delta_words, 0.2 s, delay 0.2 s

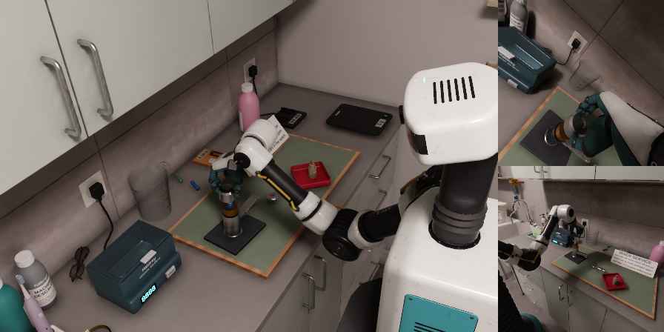R -118 842 1054, -1 100 1, -86 -1 52, 39, tips 15 20 124, 25 74 125, 5 73 125, -10 43 56, -22 42 51. Base. Camera 1022, -4 59 81, 100 7 0

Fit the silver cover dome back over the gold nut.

R right 1 down 4 tipaway 0 close 14t505544482i497475493m500477492r500500500l501499501 B500500500
